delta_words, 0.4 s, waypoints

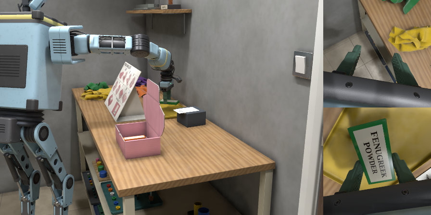R 24 510 1994, 0 100 1, -34 1 -94, 54. L -683 308 2293, 20 85 49, 93 0 -38, 60. Base. Camera 572, 0 27 96, 100 2 0

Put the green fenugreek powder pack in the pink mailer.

R up 121 near 2 tipaway 0 close 10 L right 0 B500500500
